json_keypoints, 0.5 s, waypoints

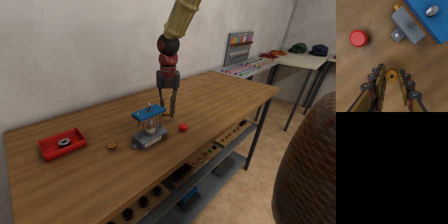R 617 196 54, 0 0 -100, 42 91 0, 24. Camera 52 501 409, 77 -42 -49, -47 -88 1
{"arm": {"points": [616.1, 196.0, 174.2, 607.4, 176.2, 54.2, 625.6, 215.9, 54.3]}}

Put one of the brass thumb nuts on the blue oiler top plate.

{"arm": {"points": [572.9, 239.4, 284.5, 575.0, 224.4, 164.5, 571.7, 253.9, 164.5]}}
